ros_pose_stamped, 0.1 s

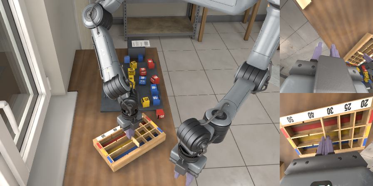R 352 -106 64, 0 0 -100, -97 24 0, 3. L 460 213 204, 0 0 -100, 0 -100 0, 30. Base. Camera 895 374 946, -59 -46 -66, -63 78 1
right_pose: {position: {x: 0.3523, y: -0.1056, z: 0.0641}, orientation: {x: -0.615, y: 0.789, z: 0.000, w: 0.001}}
right_gripper: {position: 0.0031}
left_pose: {position: {x: 0.4602, y: 0.2133, z: 0.2041}, orientation: {x: -1.000, y: -0.001, z: -0.001, w: 0.001}}
left_gripper: {position: 0.0303}
base: {forward: 0.0000, left: 0.0000, turn_left: 0.000}

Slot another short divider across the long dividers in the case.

right_pose: {position: {x: 0.3519, y: -0.1053, z: 0.0539}, orientation: {x: -0.615, y: 0.788, z: 0.000, w: 0.001}}
right_gripper: {position: 0.0001}
left_pose: {position: {x: 0.4602, y: 0.2134, z: 0.2041}, orientation: {x: -1.000, y: -0.001, z: -0.001, w: 0.001}}
base: {forward: 0.0000, left: -0.0002, turn_left: 0.000}
